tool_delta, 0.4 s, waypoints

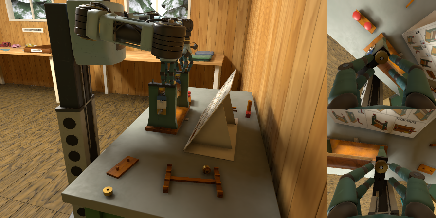R 23 237 971, 1 100 0, -15 0 -99, 32, tips 19 -24 131, 19 24 131, -19 24 131, -19 -24 131. L 108 239 1246, 0 100 0, 54 0 -84, 33, tips 19 24 131, 19 -25 131, -19 -24 131, -19 25 131. Base. Camera 481, 0 36 93, 100 -1 0

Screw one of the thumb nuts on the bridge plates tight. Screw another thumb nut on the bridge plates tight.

R509516500500500381499t500500500i500500500m500500499r500500499 L509516499500500381501i500500500m500500500r500500500 B500500500
